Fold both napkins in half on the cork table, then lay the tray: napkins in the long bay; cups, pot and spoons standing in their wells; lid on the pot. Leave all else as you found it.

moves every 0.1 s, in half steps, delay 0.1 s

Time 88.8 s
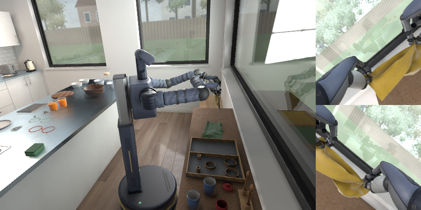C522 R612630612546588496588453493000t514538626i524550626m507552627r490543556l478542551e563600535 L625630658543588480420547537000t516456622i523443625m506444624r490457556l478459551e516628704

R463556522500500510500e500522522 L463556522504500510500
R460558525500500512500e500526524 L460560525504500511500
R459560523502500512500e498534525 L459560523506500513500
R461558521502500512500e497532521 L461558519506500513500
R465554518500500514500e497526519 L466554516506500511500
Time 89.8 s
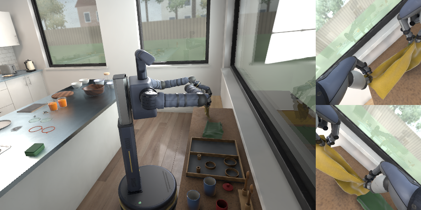C522 R593659622525597498596475492000t514538626i524550626m507552627r490543556l478542551e562614544 L606658668523597490412525540000t516456622i523443625m506444624r490457556l478459551e501633712

R465538510500500514500 L465540508507500515500
R465536508500500514500 L465534508506500513500
R465534508502500514500e495518507 L465532508504500513500
R469530507502500512500 L469530507504500511500
R481518505501500508500 L480518503
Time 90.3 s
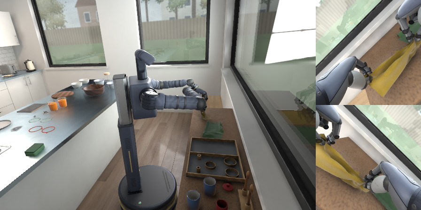C522 R584669625512599499599488491000t514538626i524550626m507552627r490543556l478542551e560621546 L596669670511599495410512541000t516456622i523443625m506444624r490457556l478459551e497633715

L492506501502500502500
L500500500
L502500500
hold
hold
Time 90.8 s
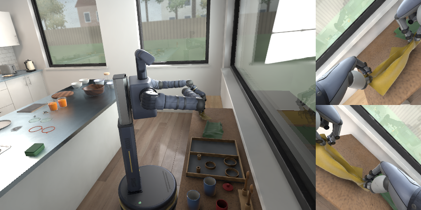C522 R581671625509600500599491491000t514538626i524550626m507552627r490543556l478542551e560623547 L593671671508600497410509542000t516456622i523443625m506444624r490457556l478459551e496633715

hold
hold
R500500498
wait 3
R510506510 L512506510
R521512519500500498500 L522512521
R528518524 L529516526498500498500
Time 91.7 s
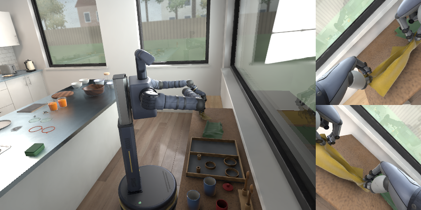C522 R583672627509600500599491491000t514538626i524550626m507552627r490543556l478542551e560623548 L595672672508600497409509542000t516456622i523443625m506444624r490457556l478459551e496633715

R528518524499500496500 L529518526497500496500
R524520524499500496500 L527520526
R524522524499500496500 L523520527499500496500
R522522523499500496500 L522522525499500494500
R520522521501500494500 L518524523499500496500
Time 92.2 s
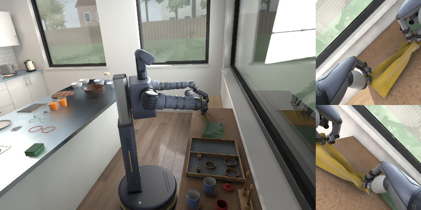C522 R590678633512599499599488491000t514538626i524550626m507552627r490543556l478542551e558625555 L602677679511599495410512542000t516456622i523443625m506444624r490457556l478459551e499636712

R510514512 L511514514
R503504504 L505504503500500498500
R500498500500500500500
hold
hold
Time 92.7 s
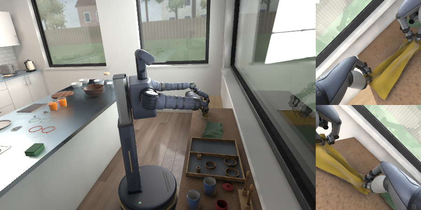C522 R592680636514599499599486491000t514538626i524550626m507552627r490543556l478542551e556626558 L605680681513599495410514542000t516456622i523443625m506444624r490457556l478459551e500637711

hold
R500500498
L498498500
L498496500
hold
